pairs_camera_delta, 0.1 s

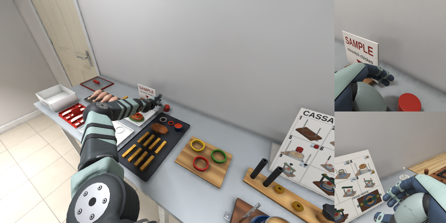R 583 298 198, -2 -6 100, 100 -1 2, 21, tips 13 23 104, 18 56 105, 4 55 105, -11 56 102. L -36 -51 936, 69 25 68, 46 57 -68, 62, tips 12 -2 105, 20 -77 106, 6 -77 105, -8 -34 55. Base. Head 53 39. Camera 621, 0 -77 -63

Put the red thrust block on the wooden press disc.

R: position x=-1 y=+0 z=-1 rotation rx=+0.1 ry=+0.0 rz=+0.0 grip=-1 thumb thumb_x=+0 thumb_y=+0 thumb_z=+0 index index_x=+0 index_y=+0 index_z=+0 middle middle_x=+0 middle_y=+0 middle_z=-1 ring ring_x=+0 ring_y=+0 ring_z=+0 | L: position x=-1 y=-1 z=+0 rotation rx=+0.1 ry=-0.1 rz=-0.2 grip=+1 thumb thumb_x=+0 thumb_y=+1 thumb_z=-1 index index_x=+0 index_y=+0 index_z=+0 middle middle_x=+0 middle_y=-1 middle_z=+0 ring ring_x=+0 ring_y=+0 ring_z=+0 | base forward=+0 left=+0 turn_left=+0.0
